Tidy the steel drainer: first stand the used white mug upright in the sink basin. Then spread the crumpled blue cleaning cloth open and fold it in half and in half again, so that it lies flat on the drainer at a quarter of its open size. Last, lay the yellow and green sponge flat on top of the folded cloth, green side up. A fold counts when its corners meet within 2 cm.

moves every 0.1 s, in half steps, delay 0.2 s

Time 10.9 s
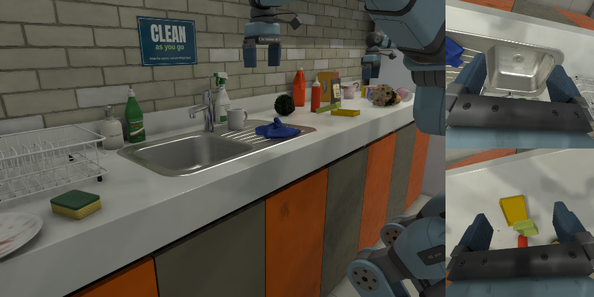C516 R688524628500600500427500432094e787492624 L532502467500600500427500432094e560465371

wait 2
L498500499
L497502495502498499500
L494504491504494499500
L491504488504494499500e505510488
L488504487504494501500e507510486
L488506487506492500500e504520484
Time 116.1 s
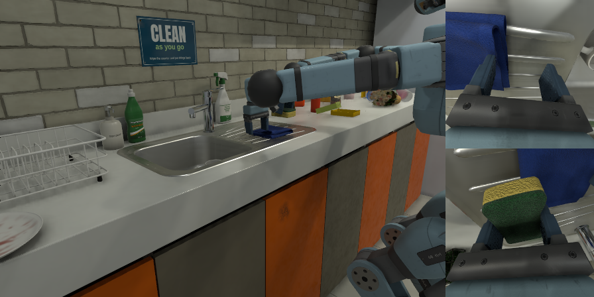C516 R566555575481598508425490435055e670497608 L536567546506600503414506449069e532516445

R447520472 L495452417
R460518480 L494454406e500472405
R471514485 L496456404
R486508493 L496454406
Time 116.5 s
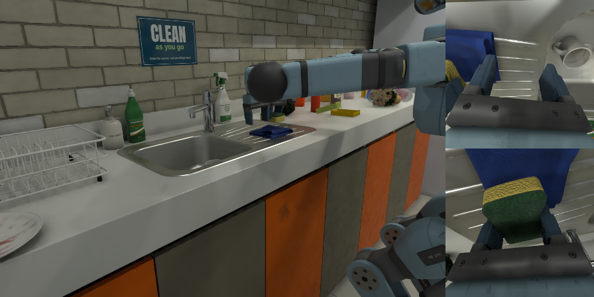C516 R553559568481598508425490435055e658501596 L535555531506600503414506449069e530511432

L497456408
L496458412
L496462420
L496472439
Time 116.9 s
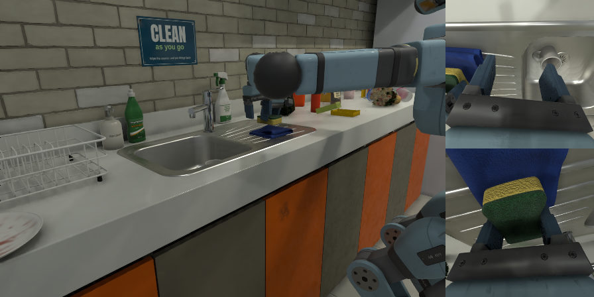C516 R551560566480598508425490435055e655502592 L534545511505600503414506449069e532506412

L498482461
L499492482
hold
L500500500
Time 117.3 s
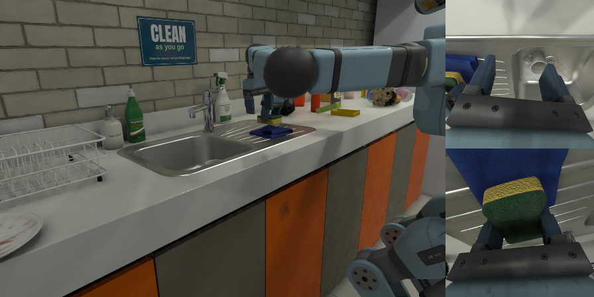C516 R551560567480598508425490435055e655502592 L533539499506600503414507449069e536504399

hold
R500502500
R498514501
R498526499499498498500
R499530498
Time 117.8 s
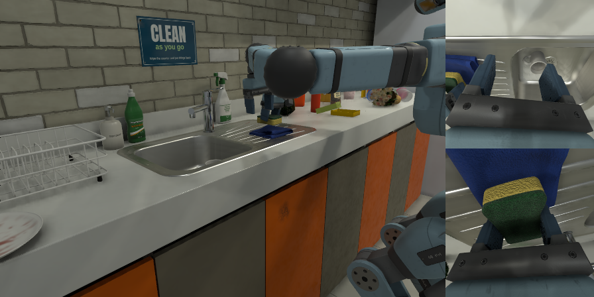C516 R551561567480598508425490435055e655502592 L533539499506600503414506449069e536504398

R499530498
R500524500
R500518500
R500510500
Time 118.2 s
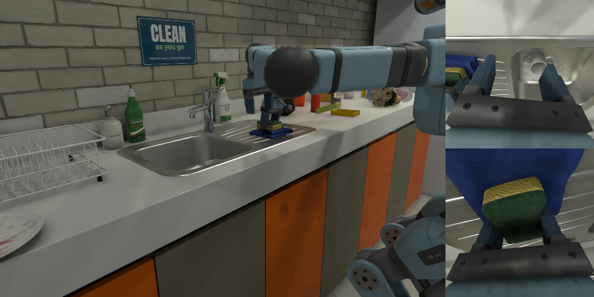C516 R551567566481598508425491434055e654506591 L533539499506600503414506449069e536504398

hold
hold
R500500500500502500523
hold
hold
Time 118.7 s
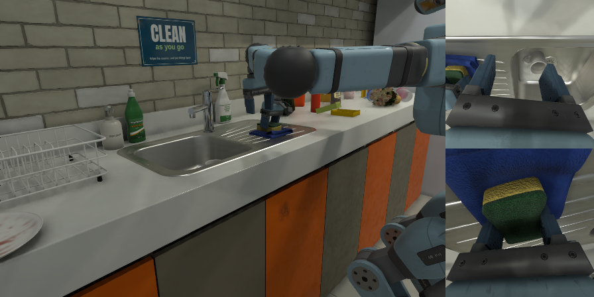C516 R551569566481598508425491434055e654507591 L533539499506600503414506449069e536504398

R502498499
R504484499
R508466498
R513446495
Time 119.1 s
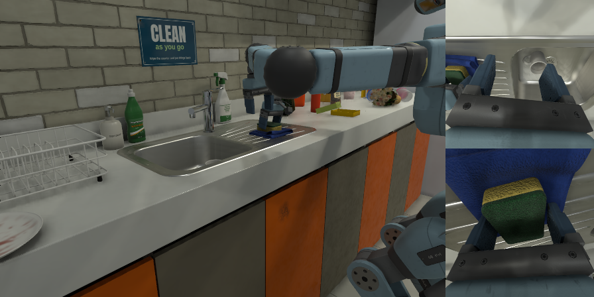C516 R551568566481598508425491435078e654507591 L533539499506600503414506449069e536504398

R524434496500500500503
R545436499
R566446501500500500503
R584454505
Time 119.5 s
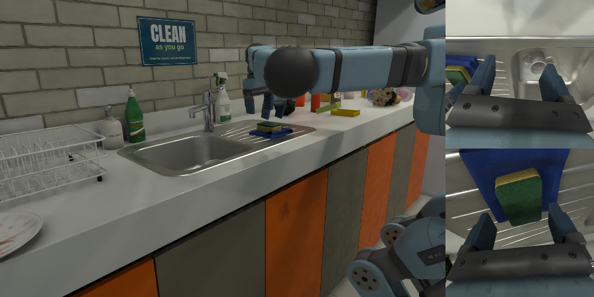C516 R555556566481598508425491435081e657501594 L533539499506600503414507449069e536504398

R593462507500500500503e566460561
R595464506
R596464504499500498503
R597464506
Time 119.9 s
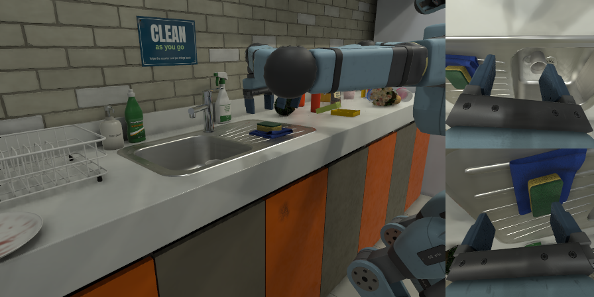C516 R574546566480598508425490435087e669492607 L533539499506600503414506449069e536504398

R595466506499500498503
R590468505
R582470505
R561478505
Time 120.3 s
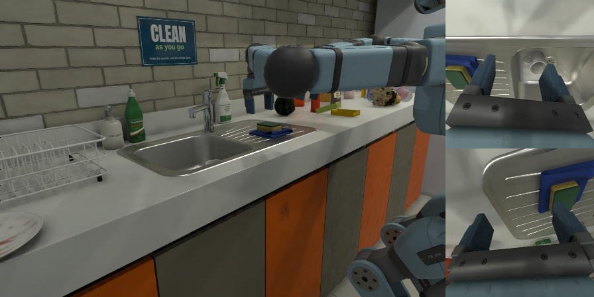C516 R594539568480598508425491435093e684485618 L533539499506600503414506449069e536504398

R540486502
R518494499
hold
R500500500
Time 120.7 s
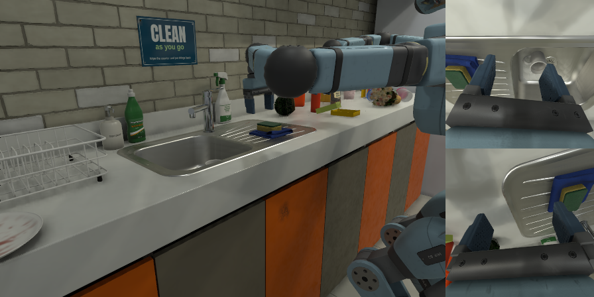C516 R606534568481598508425491435093e695482623 L533539499506600503414506449069e536504398

hold
hold
hold
hold
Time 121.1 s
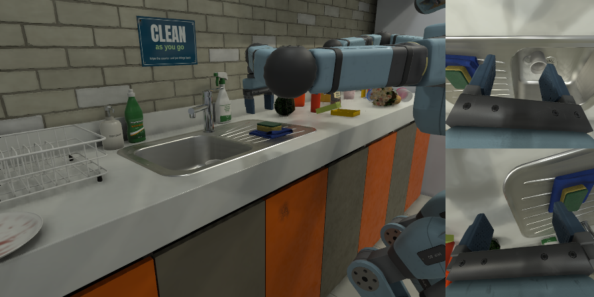C516 R607534568481598508425491435093e696482623 L533539499506600503414506449069e536504398

hold
hold
hold
hold
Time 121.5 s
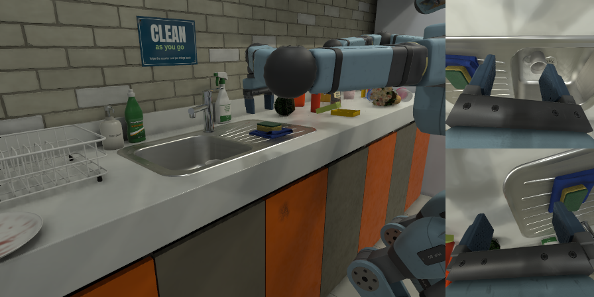C516 R607534568481598508425491435093e696482623 L533539499506600503414506449069e536504398

done
